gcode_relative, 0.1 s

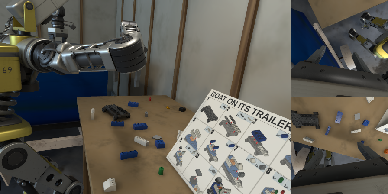R 291 -322 239, 0 0 -100, -1 -100 0, 110. L 309 223 312, 0 0 -100, -91 -42 0, 86. Base. Camera -331 -898 419, 77 58 -27, 62 -78 9

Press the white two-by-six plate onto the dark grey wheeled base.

M100 (base) 11.0 0.0 2.7
